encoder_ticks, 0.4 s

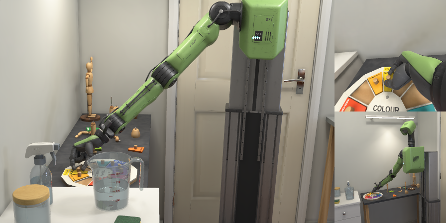R joints 18 39 23 -4 104, 465 -658 34, 66 1 -75, 0 -100 -1, 11, tips 16 28 124, 16 62 126, 6 45 63, -10 42 56. Torso joints 847. Base. Camera 1840 -110 651, -95 -15 -26, -16 99 2
2257,2491,2304,1997,3234,11,16,28,124,16,62,126,6,45,63,-10,42,56,847,0,0,2048

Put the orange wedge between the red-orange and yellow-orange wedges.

2202,2505,2405,1939,3272,22,15,21,124,15,72,125,6,43,73,-10,41,65,847,0,0,2048
